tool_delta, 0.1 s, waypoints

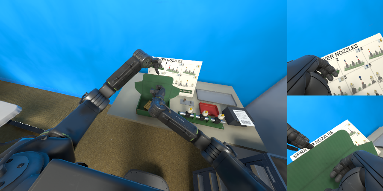R 73 425 464, -43 31 85, 89 0 46, 21, tips 13 23 105, 18 56 105, 3 56 105, -11 57 103, -23 58 92. L 102 346 556, 46 88 12, -22 24 -95, 49, tips 12 -8 104, 18 -69 105, 3 -70 105, -10 -70 102, -22 -69 93. Base. Camera 635, 0 73 68, 100 0 0

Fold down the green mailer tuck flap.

R504508508500500500499t500500500i500500500r500501500l500501500 L497530503500500499499t500500499i500500500m500500500r500499500l499498498 B500500500
